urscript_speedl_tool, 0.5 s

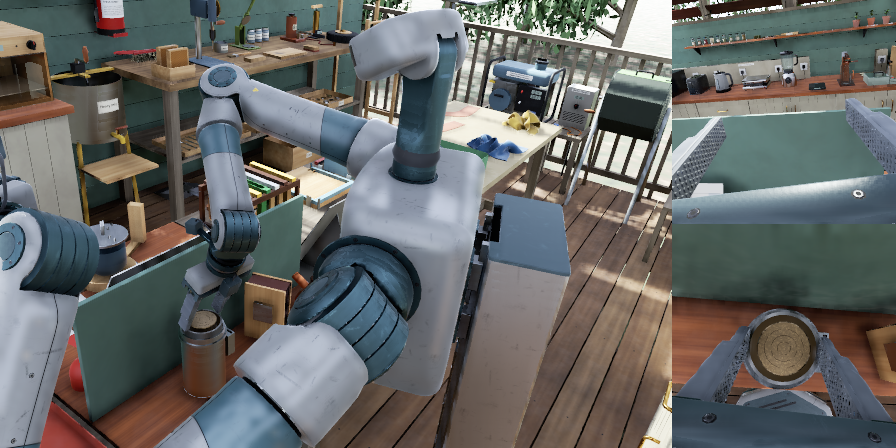R -217 728 928, -32 91 26, 63 0 77, 72. L -461 297 546, -88 7 47, 47 -3 88, 128. Base. Camera 918, 4 47 88, 100 -8 0

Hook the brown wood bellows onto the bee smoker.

speedl(in_tool([0.082, -0.021, -0.102, 0.13, 0.00, -0.26]), a=5) # right
rq_move(104) # right
speedl(in_tool([0.000, 0.000, 0.000, 0.00, 0.00, 0.00]), a=5) # left
rq_move(0) # left
set_base([0.000, 0.000, 0.000])
